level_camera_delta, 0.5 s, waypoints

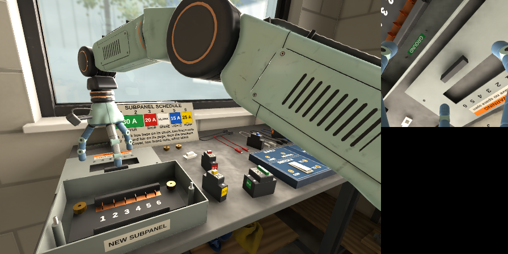R -220 236 456, 9 99 -12, -60 15 79, 136, tips 0 -76 147, 66 38 147, -66 38 147. Base. Camera 330, 1 30 95, 100 -5 0

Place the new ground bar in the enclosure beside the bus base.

R500501500500500500499t500500499i500500500m500500499 B561522500
